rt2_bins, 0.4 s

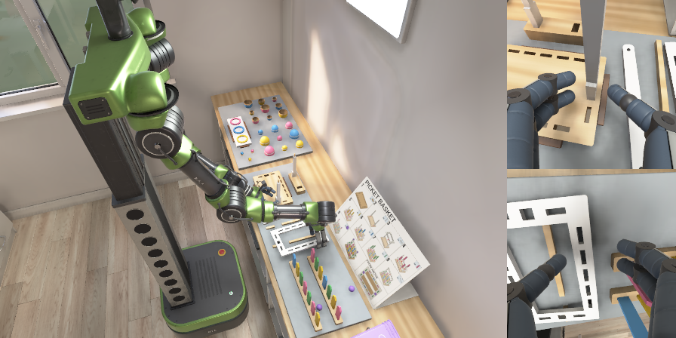R 554 -280 842, 1 -14 -99, 5 -99 14, 55, tips 0 -37 146, 12 36 147, -12 36 147. L 451 -19 849, 78 15 -60, 12 -99 -9, 35, tips 0 26 145, 12 -25 147, -12 -25 147. Base. Camera 178 -983 2070, 13 69 -71, 96 -26 -7

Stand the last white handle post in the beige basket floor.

0 128 128 128 128 128 128 142 128 128 128 128 128 128 128 128 128 130 164 148 134 132 127 182 128 128 128 128 129 128 128 128 128 128 128 128
